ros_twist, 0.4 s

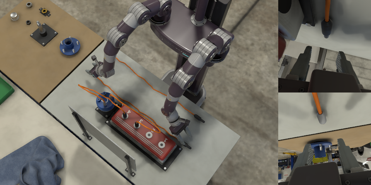R 460 -411 81, 0 -74 -68, 100 0 0, 52. L 453 330 77, 13 74 -66, -99 9 -10, 52. Base. Camera 989 453 1852, -31 -27 -91, -64 77 -1

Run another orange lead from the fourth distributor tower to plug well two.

right_twist: {linear: {x: 0.001, y: -0.003, z: -0.062}, angular: {x: -0.02, y: 0.00, z: 0.00}}
right_gripper: {position: 0.028}
left_twist: {linear: {x: 0.016, y: 0.000, z: -0.054}, angular: {x: 0.00, y: -0.04, z: 0.02}}
left_gripper: {position: 0.033}
cmd_vel: {linear: {x: 0.000, y: 0.000}, angular: {z: 0.000}}
